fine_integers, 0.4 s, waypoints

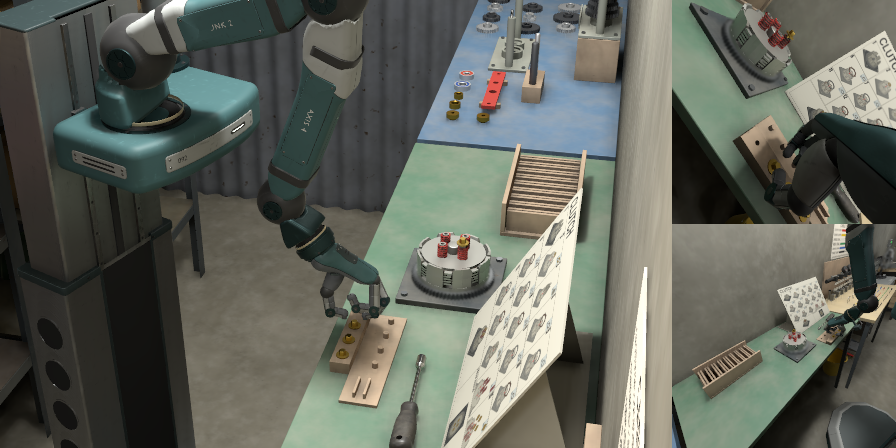R 389 86 31, 10 -18 -98, 87 49 0, 10, tips 18 29 107, 18 65 108, 6 43 74. Base. Camera 1182 -1097 1041, -50 71 -50, 83 56 -2
38861,8603,3102,14933,25539,-1535,1029,1777,2869,10665,1755,6462,10793,644,4335,7400,0,0,0

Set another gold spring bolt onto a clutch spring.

38960,8449,1609,14951,25515,-1577,990,1775,2858,10700,1752,6449,10793,642,4344,7420,0,4,-3
